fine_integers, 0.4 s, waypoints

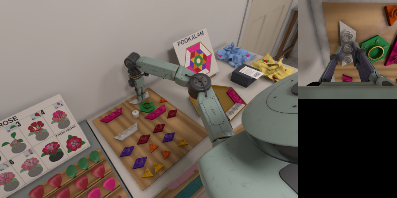R 854 108 38, 0 0 -100, -97 -23 0, 27. Base. Camera 66 314 761, 69 -23 -68, -41 -90 -12
85418,10774,3843,-24623,19501,58,2729,0,0,0

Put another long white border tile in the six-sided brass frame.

85167,10269,7382,-24525,19616,57,0,-2,-2,0
